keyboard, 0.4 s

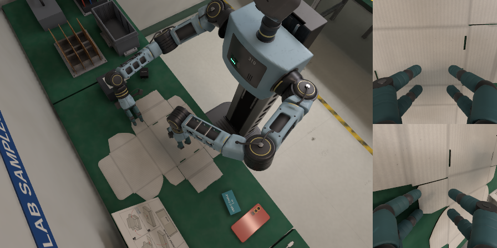R -220 1071 497, 34 79 -51, 44 -61 -65, 41, tips 19 -28 131, 19 28 131, -19 28 131, -19 -28 131. L -9 1016 376, 0 100 0, 56 0 -83, 41, tips 19 28 131, 19 -29 131, -19 -29 131, -19 28 131. Base. Camera 1102, 2 91 40, 100 -2 0

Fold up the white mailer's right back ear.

R> a1 r3 w1 q1 L> d2 f9 w1 x1
